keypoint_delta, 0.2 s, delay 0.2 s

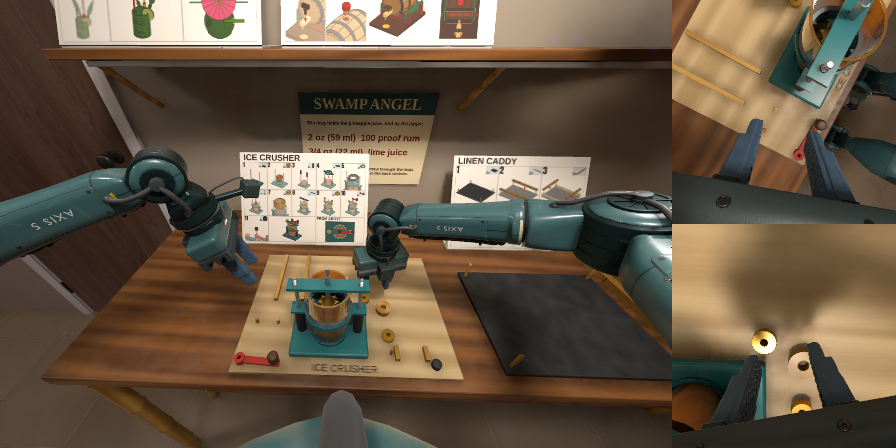R 95 474 375, -1 100 4, 97 0 23, 44. L -160 333 303, 33 94 8, 24 0 -97, 40. Base. Camera 551, 0 61 80, 100 0 0

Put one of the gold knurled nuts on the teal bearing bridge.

R476514505500501490500501490 L429507499508499512487499514 B500500500
